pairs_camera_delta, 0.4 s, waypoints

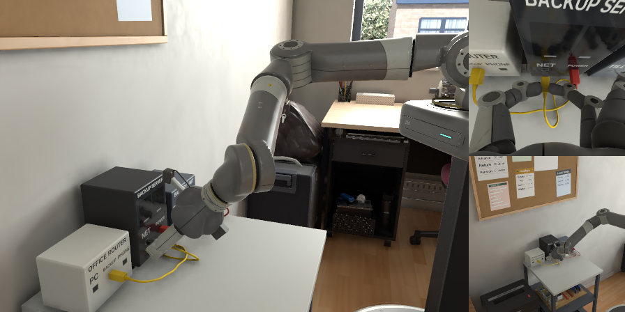R -152 183 817, -64 58 50, 38 -33 86, 9, tips 0 -20 157, 30 126 156, 0 12 160, -30 123 158. Base. Camera 468, 1 -95 -30

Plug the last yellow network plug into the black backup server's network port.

position x=-7 y=-1 z=+3 rotation rx=+0.0 ry=+0.0 rz=+0.0 grip=-9 thumb thumb_x=+0 thumb_y=+11 thumb_z=-6 index index_x=+0 index_y=+1 index_z=+0 middle middle_x=+0 middle_y=-18 middle_z=-11 | base forward=+0 left=+0 turn_left=+0.0
